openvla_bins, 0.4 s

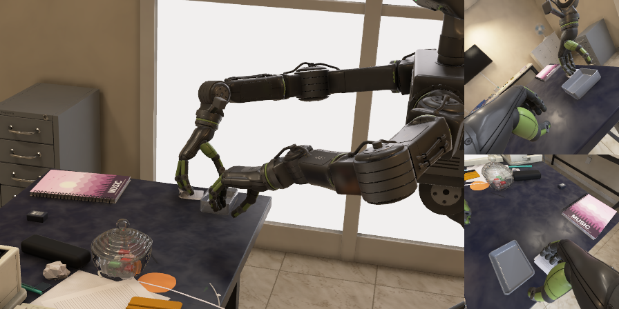R -62 70 1889, 37 93 6, -90 38 -21, 70, tips 15 7 125, 21 92 125, 4 92 125, -11 85 121, -27 89 109. L -7 116 1682, -37 80 48, 81 53 -26, 19, tips 15 -30 124, 21 -64 125, 4 -64 126, -12 -64 121, -27 -66 109. Camera 756, 4 -94 -35

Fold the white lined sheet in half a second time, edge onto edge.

128 125 140 127 69 130 188 128 128 128 128 128 128 128 128 128 128 128 128 128 128 128 128 128 128 128 128 128 52 128 128 128 128 128 128 128 128 128 128 128 128 128 128 128
